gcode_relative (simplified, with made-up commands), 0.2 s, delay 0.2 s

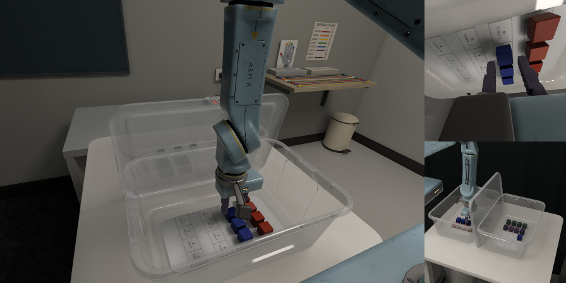R 426 97 48, 0 0 -100, 1 -100 0, 36. Base. Camera 100 298 441, 79 -37 -49, -39 -92 6

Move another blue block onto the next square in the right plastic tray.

G91 G1 X-0.2 Y-1.0 Z-3.3
